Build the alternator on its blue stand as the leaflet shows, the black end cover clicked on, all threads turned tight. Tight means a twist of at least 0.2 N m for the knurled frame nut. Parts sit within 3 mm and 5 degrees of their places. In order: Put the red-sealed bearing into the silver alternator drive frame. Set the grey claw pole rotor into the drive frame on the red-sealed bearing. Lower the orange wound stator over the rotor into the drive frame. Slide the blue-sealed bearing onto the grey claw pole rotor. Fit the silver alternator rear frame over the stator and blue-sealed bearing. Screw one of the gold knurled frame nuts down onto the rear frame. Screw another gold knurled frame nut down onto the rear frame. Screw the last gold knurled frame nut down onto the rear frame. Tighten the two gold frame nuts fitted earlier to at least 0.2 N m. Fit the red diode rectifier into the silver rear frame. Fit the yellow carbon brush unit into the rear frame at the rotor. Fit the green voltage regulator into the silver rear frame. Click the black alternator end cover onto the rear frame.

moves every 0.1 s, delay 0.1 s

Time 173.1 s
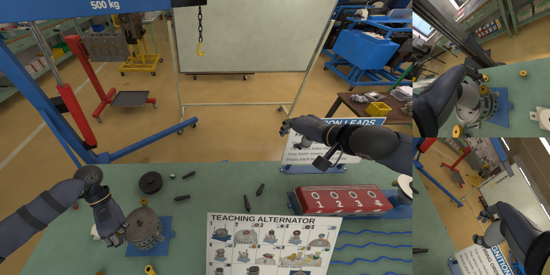C546 R571598341506592540447469579039t515520624i524574626m506574626r490540566l479539560e636553245 L422654286500600500450500586037t515478624i523426625m507426625r490460566l479461560e374597243

hold
L502500498
L506500491
L508499486
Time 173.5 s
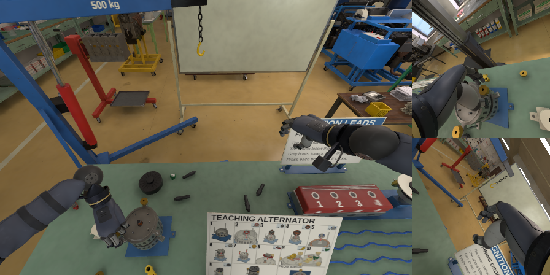C546 R571598341506592540447469579039t515520624i524574626m506574626r490540566l479539560e636553245 L422654285500600500450500586039t515480624i523426625m507426625r490460566l479461560e375597243

L507499491
L507500496
L507500498t500491500
L507500497t500489499
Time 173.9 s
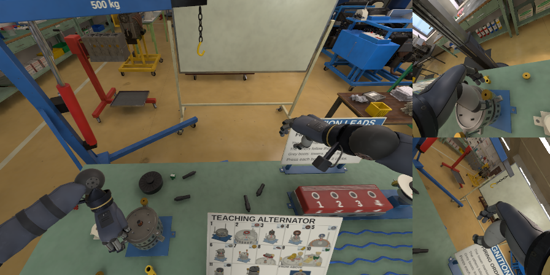C546 R571598341506592540447469579039t515520624i524574626m506574626r490540566l479539560e637553245 L425654283500600500450500586047t515488625i523426625m507426625r490460566l479461560e375597241

L507500496t500487499
L507500495t500485499
L505500493t501484499
L503500492t503484498
